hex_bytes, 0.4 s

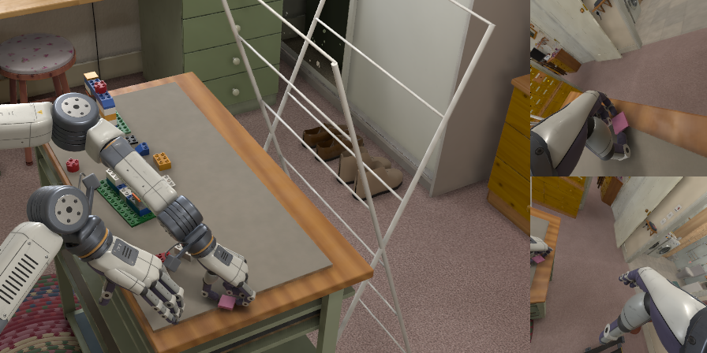R -165 919 858, 0 100 0, 100 0 -9, 96, tips 15 -12 123, 21 106 124, 4 106 125, -13 107 122, -28 104 102. L -35 1207 1133, 0 100 0, -97 0 26, 22, tips 16 -21 107, 17 -73 108, 6 -43 74, -10 -41 66, -21 -39 60. Base. Camera 1214, 2 61 79, 100 -4 0

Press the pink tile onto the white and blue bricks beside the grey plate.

8008008008008008000008008008008008008008008008008008008008008008007FA80181B800800800D8080080080080A844801800800800800800800800800800800800800
